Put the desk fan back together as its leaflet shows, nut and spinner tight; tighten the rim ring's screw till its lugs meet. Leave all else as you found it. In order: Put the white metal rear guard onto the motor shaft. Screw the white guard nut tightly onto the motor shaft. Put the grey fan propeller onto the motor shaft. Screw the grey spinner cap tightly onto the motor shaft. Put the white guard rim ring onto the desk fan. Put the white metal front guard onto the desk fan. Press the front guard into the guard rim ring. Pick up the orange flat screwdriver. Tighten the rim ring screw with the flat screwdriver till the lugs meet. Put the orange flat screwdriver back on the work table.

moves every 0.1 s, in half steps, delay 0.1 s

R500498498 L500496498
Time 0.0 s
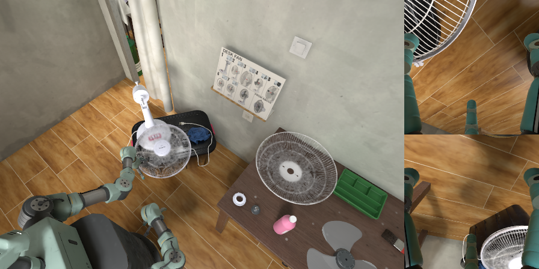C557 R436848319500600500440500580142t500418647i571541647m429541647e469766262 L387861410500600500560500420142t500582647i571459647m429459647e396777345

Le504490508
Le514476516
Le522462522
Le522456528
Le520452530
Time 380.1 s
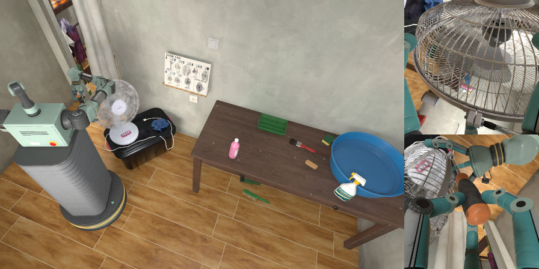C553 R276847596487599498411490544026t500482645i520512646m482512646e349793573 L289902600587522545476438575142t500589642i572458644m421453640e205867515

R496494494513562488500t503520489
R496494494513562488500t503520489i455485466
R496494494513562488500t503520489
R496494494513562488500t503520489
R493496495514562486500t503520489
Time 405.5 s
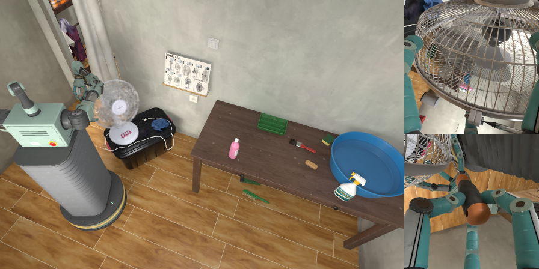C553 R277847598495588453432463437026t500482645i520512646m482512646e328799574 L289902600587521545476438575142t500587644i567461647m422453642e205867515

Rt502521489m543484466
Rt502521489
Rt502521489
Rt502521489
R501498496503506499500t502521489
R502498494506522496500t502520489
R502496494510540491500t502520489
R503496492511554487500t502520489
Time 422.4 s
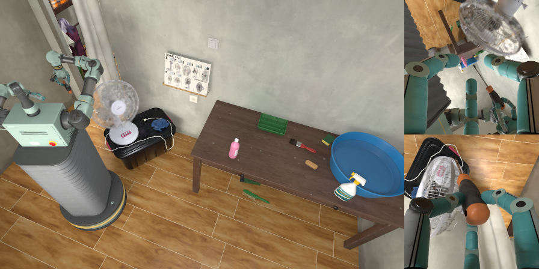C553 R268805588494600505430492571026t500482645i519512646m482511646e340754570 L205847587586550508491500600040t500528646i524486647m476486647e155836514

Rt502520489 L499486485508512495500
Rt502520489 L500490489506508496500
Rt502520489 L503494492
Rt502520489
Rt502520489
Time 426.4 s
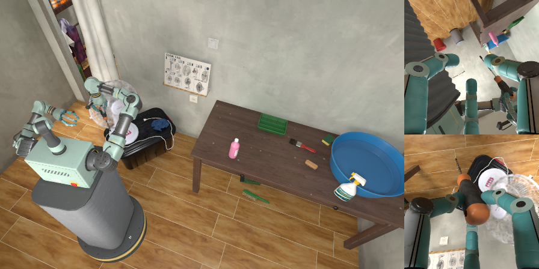C553 R349805525496600506445493583026t500482645i519512646m482511646e417754491 L288846535587546485519496598040t500528646i524486647m476486647e225836475

Rt502520489 B500480495
Rt502520489 B500475495
Rt502521489 B500471495
Rt502521489 B500467494
R501498498t502521489 B500463492
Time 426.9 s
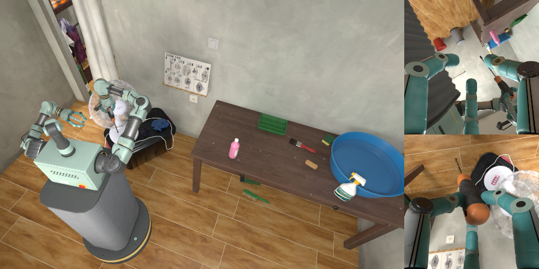C553 R364805522495600506447492584026t500482645i519512646m482511646e429754488 L303845532587547484521496598040t500528646i524486647m476486647e236836475

Rt502520488 B500459491
Rt502520488 B500455491
Rt502521489 B500451490
Rt502520489 B500447490
Rt502520489 B500444489
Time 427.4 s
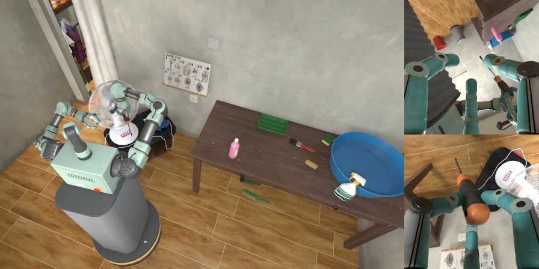C553 R395805516496600506450492586026t500482645i519512646m482511646e460754479 L333845528586547480524496597040t500528646i524486647m476486647e266836474

Rt502520489 B500441488
Rt502520489 B500438487
Rt502520489 B500435487
Rt502520489 B500433487
Rt502520489 B500431487
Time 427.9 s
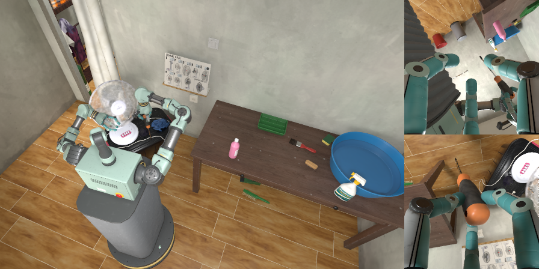C553 R432805507496600507454492589026t500482645i519512646m482511646e496754467 L372845522585547476529496596040t500528646i524486647m476486647e302836470

Rt502520489 B500429486
Rt502520489 B499427485
Rt502520489 B499426485
Rt502520489 B500425485
Rt502520489 B500424485
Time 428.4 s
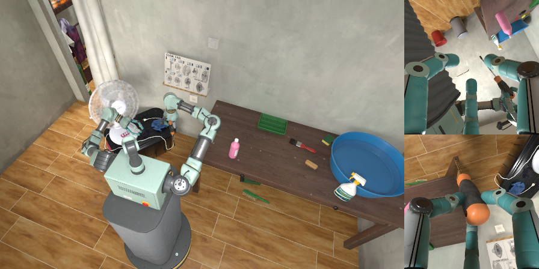C553 R471805495496600507458492591026t500482645i519512646m482511646e528754454 L411845513584547472533496594040t500528646i524486647m476486647e335836466

Rt502520489 B499423485
Rt502520489 B499423485
Rt502520489 B500423484
Rt502520489 B500423484
Rt502520489 B500423485
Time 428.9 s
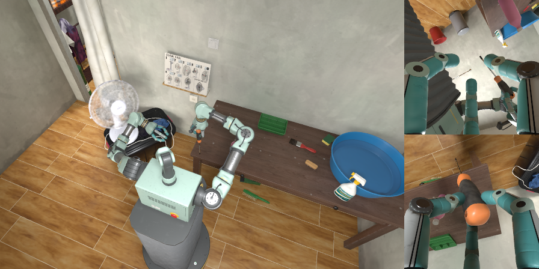C553 R521805477497600507464492593026t500482645i519512646m482511646e579754431 L462845499582547467539496592040t500528646i524486647m476486647e387836456

Rt502520489 B500424485
Rt502520489 B499426485
Rt502520489 B499427486
Rt502520489 B500429486
Rt502520489 B500431486
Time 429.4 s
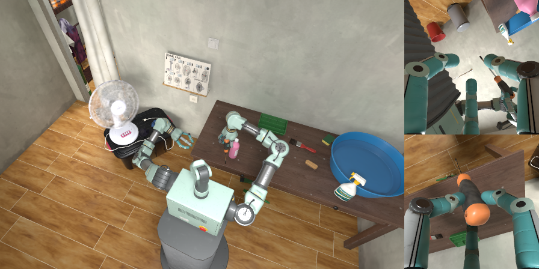C553 R563805459497600507469492595026t500482645i519512646m482511646e618754410 L505845484580547463544496590040t500528646i524486647m476486647e428836445

Rt502520489 B500433486
Rt502520489 B500435487
Rt502520489 B500437488
Rt502520489 B500440489
Rt502520489 B500444489
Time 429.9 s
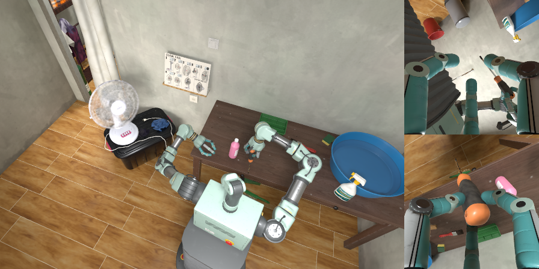C553 R599805442497600507474492596026t500482645i519512646m482511646e651754390 L542845470578547459548496587040t500528646i524486647m476486647e463836434

Rt502520489 B499447489
Rt502520489 B499450490
Rt502520489 B500454491
Rt502520489 B501458492
Rt502520489 B500462492
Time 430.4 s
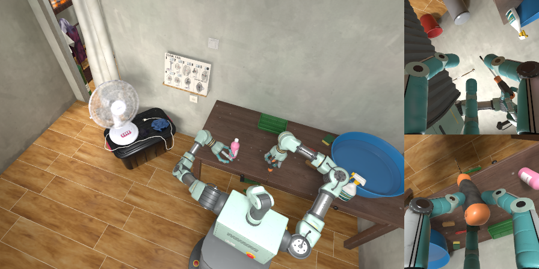C553 R625805427498600508477492597026t500482645i519512646m482511646e676754373 L570845457577547456551496586040t500528646i524486647m476486647e490836424

Rt502520489 B500466493
Rt502520489 B500471494
Rt502520489 B500475495
Rt502520489 B500479496
Rt502520489 B500484497
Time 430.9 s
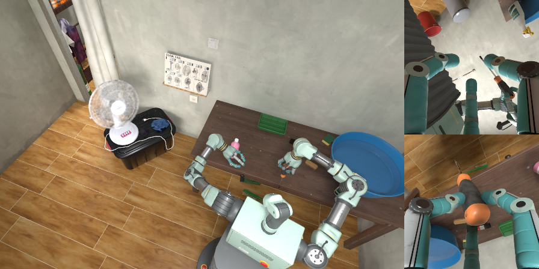C553 R640805418498600508479492598026t500482645i519512646m482511646e690754364 L586845449576547455553496585040t500528646i524486647m476486647e505836418

Rt502520489 B500488498
Rt502520489 B500493498
Rt502520489 B501497499
Rt502520489 B505495499
Rt502520489 B513489499
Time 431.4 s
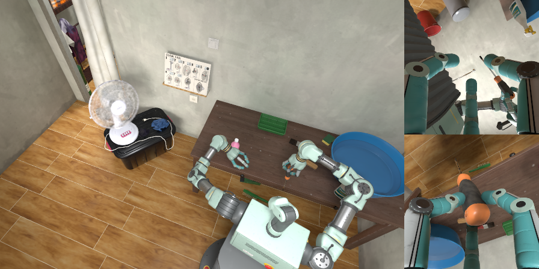C553 R644805416498600508480492598026t500482645i519512646m482511646e694754361 L590845448576547454554496584040t500528646i524486647m476486647e509836417

Rt502520489 B522481498
Rt502520489 B530474496
Rt502520489 B536467495
Rt502520489 B542461494
Rt502520489 B546458494
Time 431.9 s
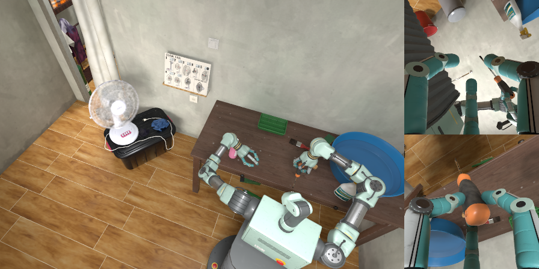C553 R668805422498600507482492598026t500482645i519512646m482511646e717754365 L614845454575547453555496583040t500528646i524486647m476486647e533836425

Rt502520489 B549456494
Rt502520489 B550455493
Rt502520489 B549455493
Rt502520489 B547458494
Rt502520489 B544461494
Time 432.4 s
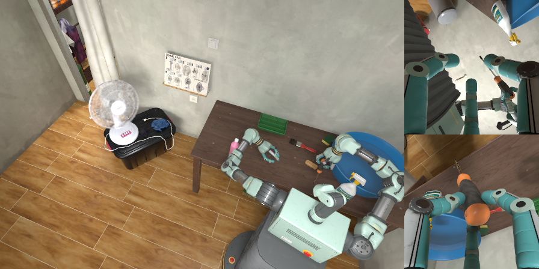C553 R704805430498600507484492598026t500482645i519512646m482511646e751754372 L651845463574547451557496582040t500528646i524486647m476486647e568836435

Rt502520489 B538466495
Rt502520489 B531472496
Rt502520489 B524478497
Rt502520489 B516486497
Rt502520489 B507494499
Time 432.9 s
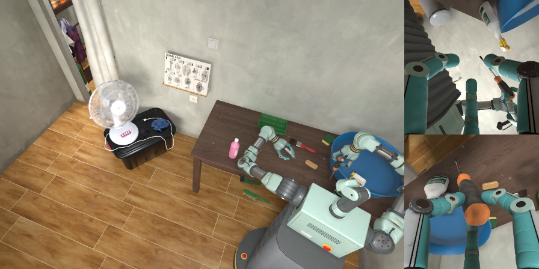C553 R725805433498600508485492599026t500482645i519512646m482511646e769753375 L672845468573547450558496581040t500528646i524486647m476486647e587836440

Rt502520489
Rt502520489
Rt502520489
Rt502520489
Rt502520489
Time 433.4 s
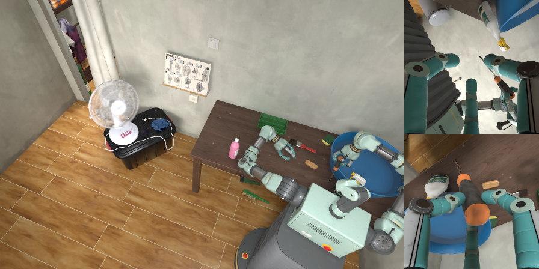C553 R724805433498600508485492599026t500482645i519512646m482511646e772754376 L672845468573547450558496581040t500528646i524486647m476486647e590836441

Rt502520489
Rt502520489
Rt502520489
Rt502520489
Rt502520489
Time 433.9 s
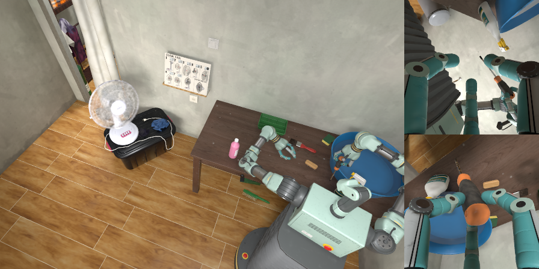C553 R725805433498600508485492599026t500482645i519512646m482511646e772754376 L672845468573547450558496581040t500528646i524486647m476486647e590836441

Rt502520489
Rt502520489
R499500497502498501500t502520489
R486518503514488507500t502520489 L509502493502500501500
R471542511533478516500t502520489 L517508487
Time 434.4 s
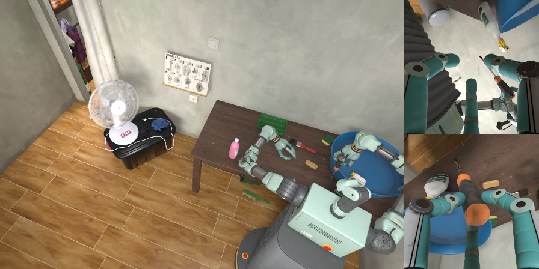C553 R724806434497600509484490598026t500482645i519512646m482511646e772755376 L673845468573547450558496581040t500528646i524486647m476486647e590836441

R460560516544468524500t502520489 L526514482504500501500
R457568519552464527500t502520489 L531516479504502501500
R455568520554462528500t502520489m542486468 L533514480504502501500
R452568521554462528500t502520489 L531514479504502501500
R452568521554462528500t502520489e512694468 L530514481504500501500
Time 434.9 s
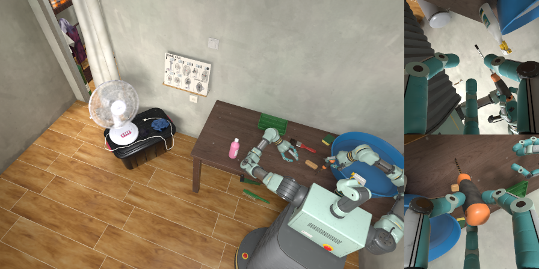C553 R715819439474589538466454582026t500482645i519512646m482511646e782784373 L679849465572549451559495581040t500528646i524486647m476486647e594840440

R452570521554464528500t502520489 L528516480504500501500
R454570522554464528500t502520489 L530516481506500500500
R457568520552466527500t502520489 L530514481
R469550514539474521500t502520489 L522510485
Rt502520489 L512504491502500501500
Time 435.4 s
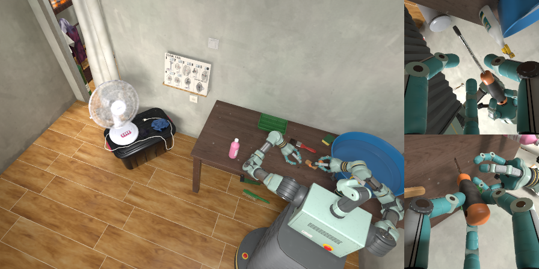C553 R705833445447564555461423551026t500482645i519512646m482511646e779822363 L685853461572550452559492580040t500528646i524486647m476486647e598844438

Rt502520489 L504500495
Rt502520489
R499498497t502520489
Rt502520489
Rt502520489 L504498495t500495500i495503500m505503500
Rt502520489 L510502489501500503500
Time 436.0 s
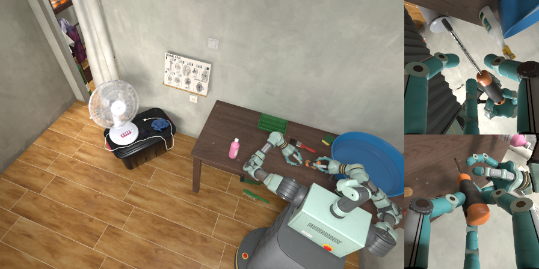C553 R704834445444561557461421547026t500482645i519512646m482511646e778825362 L685853461572551452559492580040t500528646i524486647m476486647e599844438

Rt502520489 L514506484501498504500t500495500i495503500m505503500
Rt502520489 L518508479501498504500t500495500i496502500m503502500
Rt502520489 L521510478501498504500t500494498i492505496m508505496
Rt502520489 L521510478502498507500t500498500i498501500m501501500
Rt502520489 L518508481
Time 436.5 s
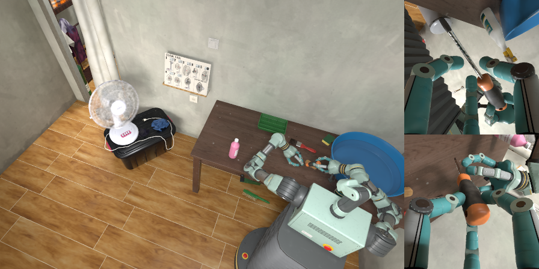C553 R704834445444561557461421547026t500482645i519512646m482511646e778825362 L688855458571553453559494581020t500519646i515491645m485491645e600846437

Rt502520489
Rt502520489
Rt502520489
Rt502520489
Rt502520489
Rt502520489 Lt500497500i497502500m503502500
Rt502520489 L501498496t500495500i495503500m505503500
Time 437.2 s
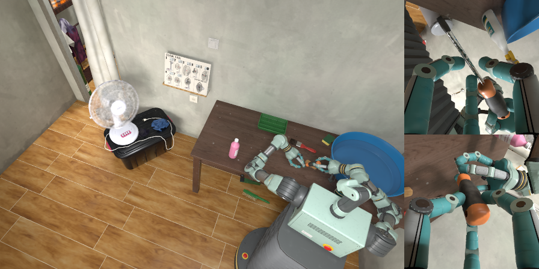C553 R704834445444561557461421547026t500482645i519512646m482511646e778825362 L690856457570554454558494581023t500520646i517490647m483490647e601846437

Rt502520489 L503500497
Rt502520489 Lt500495500i495503499m505503499
Rt502520489 Lt500495500i495503499m505503499
Rt502520489 L501498496t500495500i495503500m505503500
Rt502520489 Lt500501500i501500500m505503500
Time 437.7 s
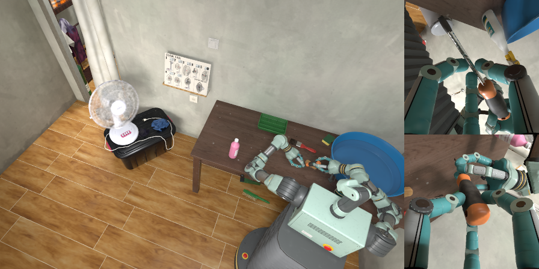C553 R704834445445561557461421547026t500482645i519512646m482512646e778825362 L690857457570554454558494581010t500513647i511494647m489493647e601846437

Rt502520489 Li501500499m506504499
Rt502520489 Lm506505499
Rt502520489 Lt500487494i485509491m515509490
Rt502520489 Lt500475485i471517478m528517475
Rt502520489 Lt500466476i463521464m536522459
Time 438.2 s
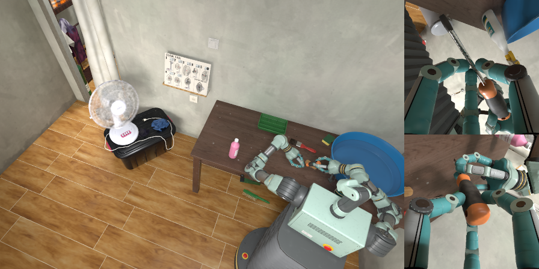C553 R704834445445561557461421547026t500482645i519512646m482512646e778825362 L691857456570554454558494581003t500512646i507495645m495495646e601847437

Rt502520489 Li466520466m534522462
Rt502520489
Rt502520489 Lt500475481i468515469m534518464
Rt502520489 Lt500477483i470514473m531517468
Rt502520489 Lt500489492i483506487m518510484
R501498496t502520489 Lt500507500i503495500m497498498
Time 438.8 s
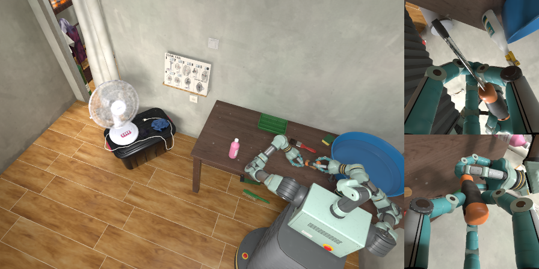C553 R704834445444560557461420546025t500482645i519512646m482512646e778825362 L691857456570554453558494581000t500506643i505500643m496498645e601847437

Rt502520489 Lt500514503i513490504m487492502
Rt502520489
Rt502520489m542485468 Li509493503m490494502
Rt502519490 Li504497501m495497501
Rt502519490 Lm498499500
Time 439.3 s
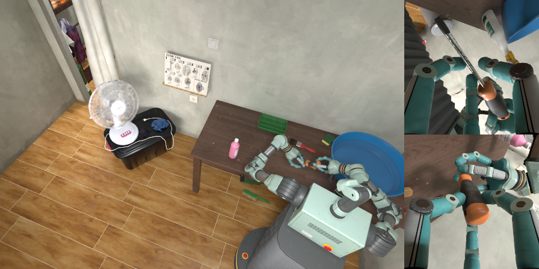C553 R704834445444561557461421547025t500482645i519512646m482512646e778825362 L690857457570554454558494581024t500520646i517490646m483490646e601847437

Rt502520490
Rt502520489
Rt502519489 L499496497
Rt502519490 L496494499
Rt502519490 L496492501
Rt502519490 L493492502
Rt502519490 L493492502
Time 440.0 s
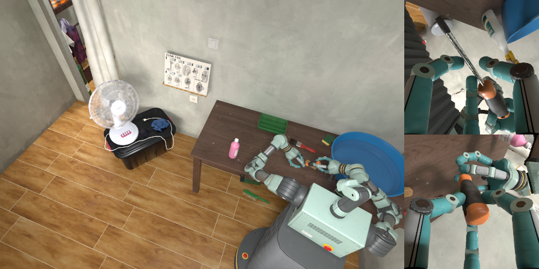C553 R704834445444561557461421547025t500482645i519512646m482512646e778825362 L690856457570554454558494581025t500520647i518490646m482490646e601846437

Rt502519490
Rt502519490
Rt502519490
Rt502519490
Rt502519490
Rt502519490i457482465 Lt500497500i497502500m502501500
Rt502519490 L501496498t500495500i496502500m504502500
Rt502519490 L500494500t500495500i496502500
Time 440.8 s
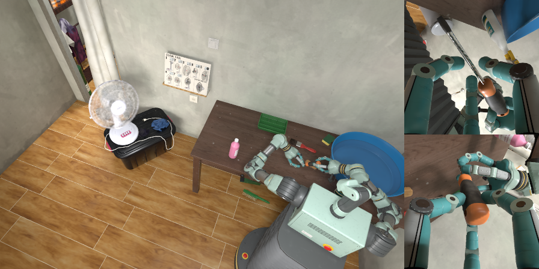C553 R704834445444561557461421547025t500482645i519512646m482512646e778825362 L689856457570554454558494581021t500518647i516491647m483490646e600846437

Rt502519490 Lt500495500i496503500m504502500
Rt502519490 Lt500495500i496503500m504502500
Rt502519490 L499496497t500495500i496503500m504502500
Rt502519490 Lt500495500i495503500m504503500
Rt502519490 Lt500500499i500500499m504503500
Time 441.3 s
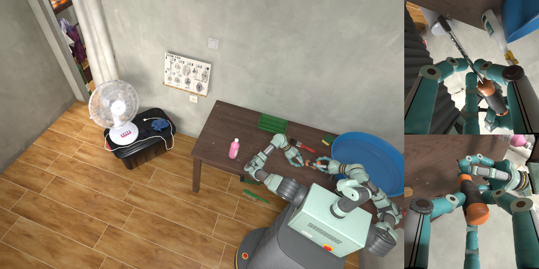C553 R704834445444561557461421547025t500482645i519512646m482512646e778825362 L689855458570554454558494581010t500512647i512493648m488493647e600845438

Rt502519490 Lt500501499i500500499m505503500
Rt502519490 Lm506504499
Rt502519490 L501498498m506504499
Rt502519490m542485467 Lt500495497i493504496m508505495
Rt502519490 Lt500482490i478513485m522513483
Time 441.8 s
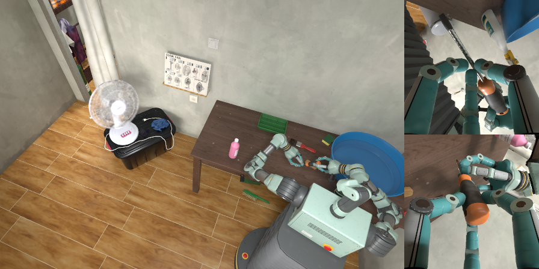C553 R704834445445561557461421547026t500482645i519512646m482512646e778825362 L689855458570554454558494581005t500512646i510494646m494495647e600845438

Rt502519490 Lt500482490i479513485m521513482
Rt502519490 Lt500490495i486508491m515509489
Rt502519490 Lt500493496i488507492m513509490
Rt502519490 Lt500499499i495503496m504504495
Rt502519490 Lt500508502i504498501m493498500
Rt502519490 Lt500511503i509495502m489495501
Rt502519490 Lt500511504
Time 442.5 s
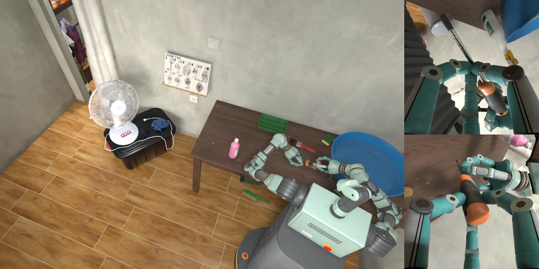C553 R704834445445561557461421547026t500482645i519512646m482512646e778825362 L689855458570554454558494581000t500509644i508496644m494496645e600845438

Rt502519490 Lt500506502m493496502
Rt502519490 Lt500501500i502499501
Rt502519490 L501498496
Rt502519490 L502498494
Rt502519490i456482465 L504498495
Rt502519490 L504498495
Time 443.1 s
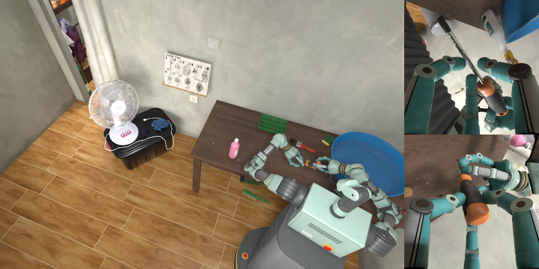C553 R704834445444561557461421547025t500482645i519512646m482512646e778825362 L689856458570554454558494581020t500518646i516491647m484491647e600845438

Rt502519490
Rt502519490
Rt502519490
Rt502519490
Rt502519490
Rt502519490 Lt500497500i497502500m503502500
Rt502519490 Lt500496500i496502500m505503500
Rt502519490 Lt500496500i495502500
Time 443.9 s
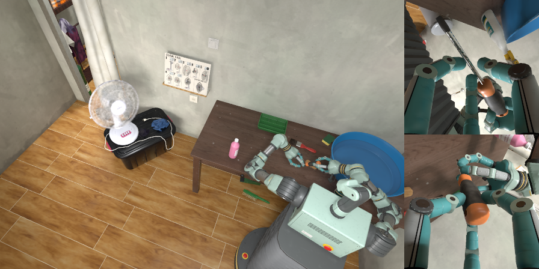C553 R704834445444561557461421547025t500482645i519512646m482512646e778825362 L690856457570554454558494581018t500516646i514492647m485491647e601845438

Rt502519490 Lt500496501i495503500m505503500
Rt502519490 Lt500496500i495503500m505503499
Rt502519490 Lt500499500i495503500m506504499
Rt502519490 Lt500500499i500501499m506504499
Rt502519490 Lm506504499
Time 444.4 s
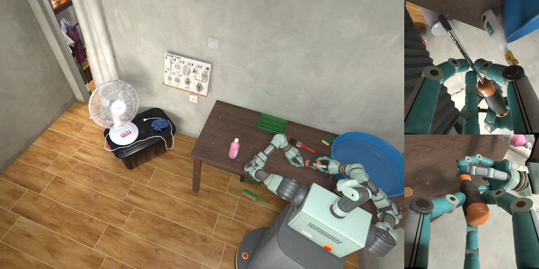C553 R704834445445561557461421547026t500482645i519512646m482512646e778825362 L690856457570554454558494581008t500513647i509494648m490494648e601846438

Rt502519490 L501498498t500496499i496503498m503503498
Rt502519490 Lt500492497i490506496m507505495
Rt502519490 Lt500489495i486508493m511508491
Rt502518490 Lt500489494i487508492m513509491
Rt502518490
Rt502518490 Lm511508493
Rt502518491 Li489508493
Rt502518491
Rt502518491
Rt502519490
Rt502519490
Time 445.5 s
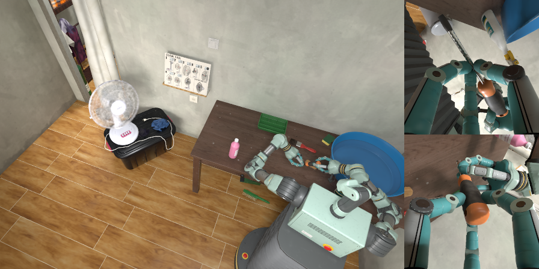C553 R704834445445561557461421547026t500482645i519512646m482512646e778825362 L690856458570554454558494581002t500512646i506496646m494495646e601846438

Rt502519490
Rt502518490 Li489509492m510509493
Rt502518490
Rt502518491
Rt502518491
Rt502518491
Rt502518490
Rt502519490
Rt502519490 Lt499482490i481514485m518514486
Rt502518490 Lt499472481i470520471m529520472
Rt502518490 Lt499467476i465523462m534523464
Rt502518490 Lt499468476
Rt502518491i456482464m543484467 Lt500472479i466519464m534520464
Rt502518491 Li465519463
Rt502518491
Rt502518491
Rt502518491 Lt500507503i500500502m500500502
Rt502518491 Lt500498499i491505495m509505495
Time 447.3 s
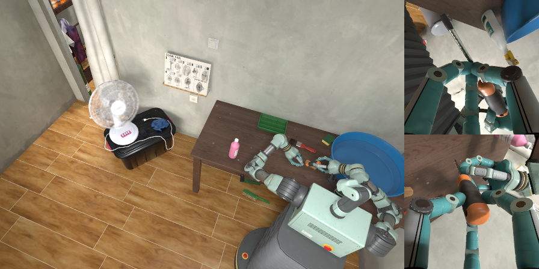C553 R704834445445561557461421547026t500482645i519512646m482512646e778825362 L689856458570554454558494581000t500507644i505497646m495497646e601845438

Rt502518491 Lt500490494i482510486m518510486
Rt502518491 Lt500496496i489505491m510506491
Rt502518491 Lt500513501i509494499m491495499
Rt502518491 Lt500524503i524486501m477486501
Rt502518491 Lt500528503i525485502m475485502
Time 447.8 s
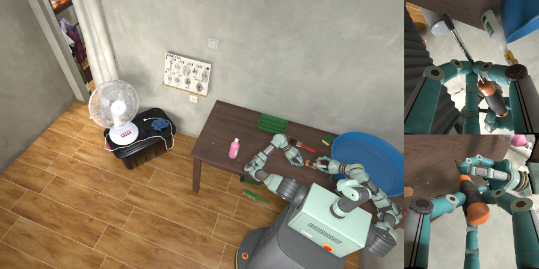C553 R704834445445561557461421547026t500482645i519512646m482512646e778825362 L689856458570554454558494581017t500520645i513493645m487493645e601845438

Rt502518491 Lt500517502i519489502m479488502
Rt502518491i456483464 Lt500507500m490495500
Rt502518491 Lm497498500
Rt502518491
Rt502518491
Rt502518491 L499498496
Rt502518491 L498498495
Rt502518491
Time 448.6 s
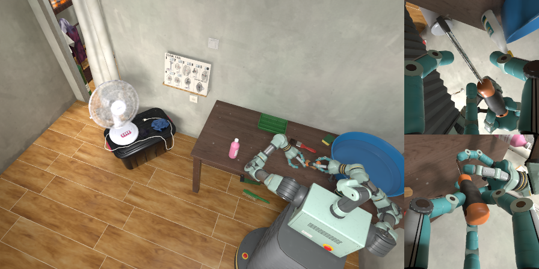C553 R704834445444561557461421547026t500482645i519512646m482511646e778825362 L690856458570554454558494581057t500537646i531482647m468481647e601846438

Rt502518491 L498498495
Rt502518491 L498498495
Rt502518491 L496498492
Rt502518491
Rt502518491
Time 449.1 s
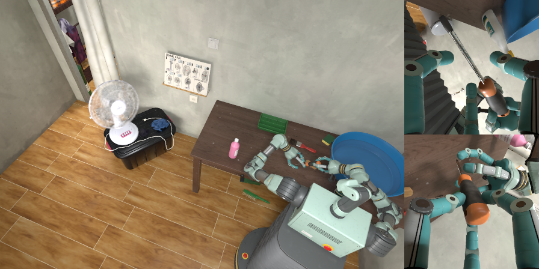C553 R704834445444561557461421547026t500482645i519512646m482511646e778825362 L689856457570554454558494581057t500537646i531482647m468481647e600846437

Rt502518491
Rt502518491 L505492493501500498500
Rt502518491 L508486490499502496500
Rt502518491 L513480488500502494500
Rt502518491 L514478486498502493500
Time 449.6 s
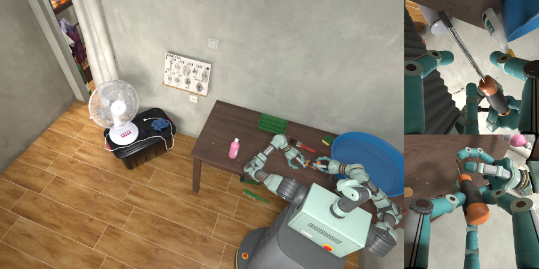C553 R704834445444561557461421547026t500482645i519512646m482511646e778825362 L689855456570553453559494581057t500537646i531482647m468481647e600846437

Rt502518491 L514476486498502493500
Rt502518491 L514476486496502492500
Rt502518491 L514476486495502492500
Rt502518491m543484466 L514476486495500492500
Rt502518491 L512476485495500492500
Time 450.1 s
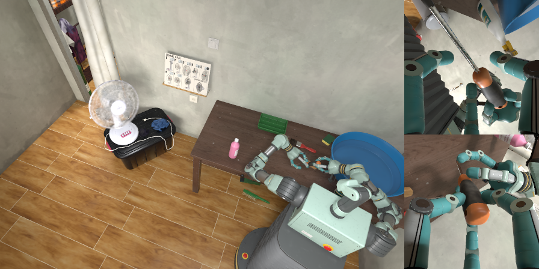C553 R704834445444561557461421547026t500482645i519512646m482511646e778825362 L693850453573548451559492580057t500537646i531482647m468481647e602847437

Rt502518491 L511478487496500492500e516508497
Rt502518491 L508484490
Rt502518491 L505490493
Rt502518491 L502494494498500499500
Rt502518491
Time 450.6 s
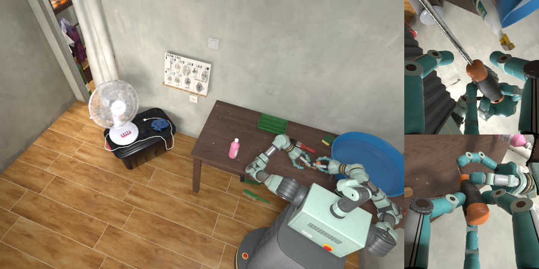C553 R704834445444561557461421547026t500482645i519512646m482511646e778825362 L694848452574545450559492580057t500537646i531482647m468481647e603848436

Rt502518491
Rt502518491
Rt502518491 L501496496501500503500t500495500i495503500m504503500
Rt502518491 L501494496504500506500
Rt502518491 L502490494507500509500t500495500i495503500m504503500
Rt502518491 L503488492511500510500t500495500i495503500m504502500
